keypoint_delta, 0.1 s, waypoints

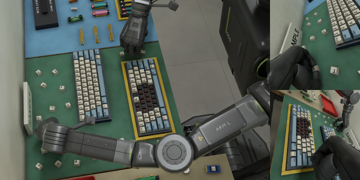R 2 1041 885, 0 100 0, -35 0 -94, 0, tips 21 44 81, 17 48 125, 6 44 74, -10 41 66, -23 39 60. L -248 1117 596, 0 100 0, 51 0 -86, 5, tips 17 -31 106, 18 -59 108, 6 -43 73, -10 -40 65, -21 -39 59. Base. Camera 1115, -1 82 58, 100 1 0

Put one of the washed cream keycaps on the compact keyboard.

R500500500501500500500500500t500500500i500500500m500500500r500500500l500500500 L500498500498500504502500496t500499500i499501500m500500500r500500500l500500500 B501500500
